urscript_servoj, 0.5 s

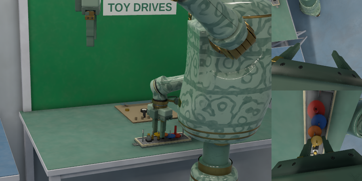R joints -28 33 -11 124 53 -102 19, 186 -292 844, 0 0 -100, -62 78 0, 35. L joints 135 42 -115 94 159 -115 84, 443 241 1336, 0 0 -100, 0 100 0, 110. Torso joints 467. Base. Camera 367 1529 1550, -4 -96 -27, -100 3 3
servoj([-0.4916, 0.5697, -0.1919, 2.1559, 0.9210, -1.7878, 0.3357]) # right
rq_move(173) # right
servoj([2.3629, 0.7290, -2.0097, 1.6352, 2.7824, -2.0109, 1.4712]) # left
rq_move(0) # left
set_torso([0.467])
set_base([0.000, 0.000, 0.0000])

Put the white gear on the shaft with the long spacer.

servoj([-0.4913, 0.5713, -0.1899, 2.1622, 0.9276, -1.7967, 0.3410]) # right
rq_move(147) # right
set_base([0.000, 0.000, 0.0003])
